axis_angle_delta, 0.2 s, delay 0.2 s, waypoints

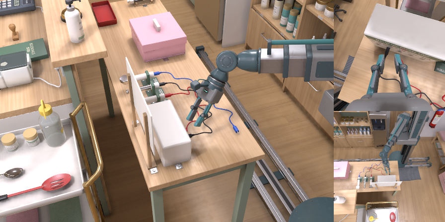R 267 611 99, -23 57 -79, 93 38 0, 26. Camera -562 936 988, 70 -19 -69, -29 -96 -3

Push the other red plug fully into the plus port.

position: 2.3 0.6 -0.9; rotation: -0.13 -0.06 0.99 18.2
